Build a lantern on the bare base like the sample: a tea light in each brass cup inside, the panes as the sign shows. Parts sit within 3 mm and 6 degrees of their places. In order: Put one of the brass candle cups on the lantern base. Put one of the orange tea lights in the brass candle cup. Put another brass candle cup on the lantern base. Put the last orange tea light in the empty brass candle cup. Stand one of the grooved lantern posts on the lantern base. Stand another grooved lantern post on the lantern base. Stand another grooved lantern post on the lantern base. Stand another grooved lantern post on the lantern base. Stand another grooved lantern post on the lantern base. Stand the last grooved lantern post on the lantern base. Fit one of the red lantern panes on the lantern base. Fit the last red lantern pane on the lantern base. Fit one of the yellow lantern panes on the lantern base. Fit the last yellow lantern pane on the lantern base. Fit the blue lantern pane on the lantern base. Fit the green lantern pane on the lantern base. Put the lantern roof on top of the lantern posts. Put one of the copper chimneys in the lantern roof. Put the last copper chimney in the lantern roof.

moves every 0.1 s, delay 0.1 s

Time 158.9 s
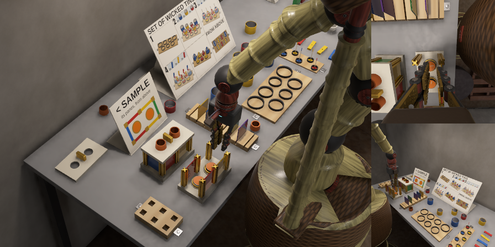C547 R540811521498600500581501441016e600661495

R490500557
R491501556
R491502556
R491503556
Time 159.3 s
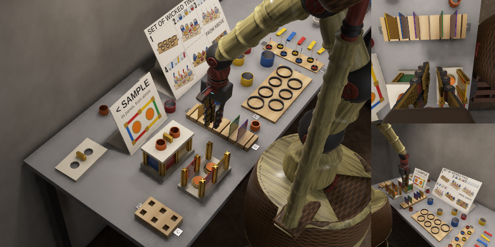C547 R535811545499600499581500441016e590662505

R490505557501500499500
R490506555
R491509550
R493512541
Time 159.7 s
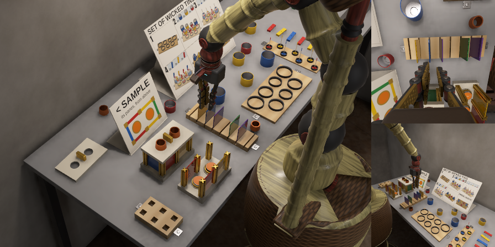C547 R531813568500600498581499441016e581667519

R497518524
R500523509
R501523500
R501519499
